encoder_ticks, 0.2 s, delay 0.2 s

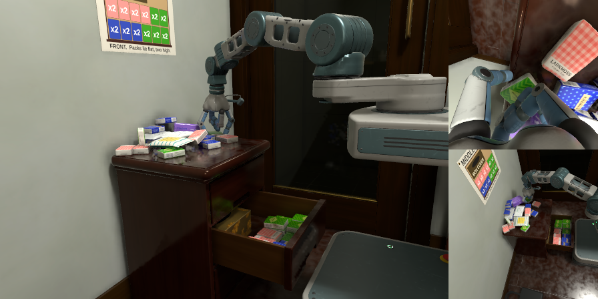R joints -25 50 69 46 1 57 -85, 721 -176 579, 11 -7 -99, 52 85 0, 63, tips 0 -41 158, -23 0 97, 0 41 157, 15 0 129. Torso joints 354. Base. Camera 45 853 793, 52 -83 -23, -85 -52 -4
1764,2618,2830,2576,2065,2699,1082,63,0,-41,158,-23,0,97,0,41,157,15,0,129,354,0,0,2048

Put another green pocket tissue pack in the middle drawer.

1763,2619,2831,2577,2064,2695,1082,60,0,-34,157,-24,0,98,0,37,158,17,0,127,354,0,0,2048
